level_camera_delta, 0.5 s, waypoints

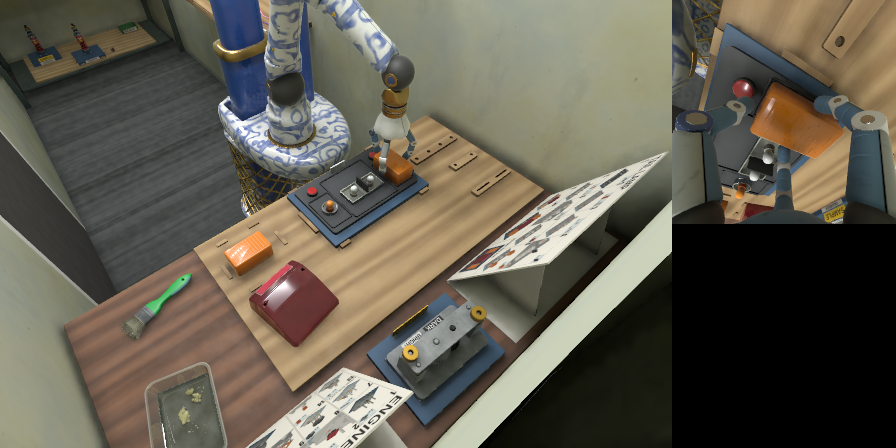R 126 735 809, 0 100 0, 63 0 -78, 77, tips 0 -46 146, 40 23 147, -41 23 147. Base. Camera 1574, -2 79 62, 100 2 0

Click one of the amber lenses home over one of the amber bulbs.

R500479500500500500501t500500500i501500500m499500500 B500500500
